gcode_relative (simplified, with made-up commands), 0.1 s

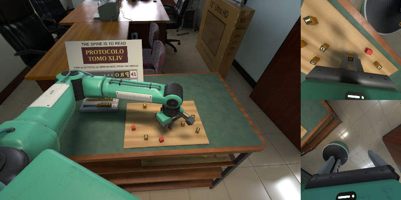R 404 -414 324, 0 0 -100, 0 -100 0, 110. L 507 124 34, -1 0 -100, -86 52 1, 17. Base. Head 25 45. Camera 128 33 601, 64 30 -71, 42 -91 0

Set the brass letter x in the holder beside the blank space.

T2 G91 G1 X-0.1 Y3.2 Z8.9 A0.0 B0.0 C-0.8 S11.4
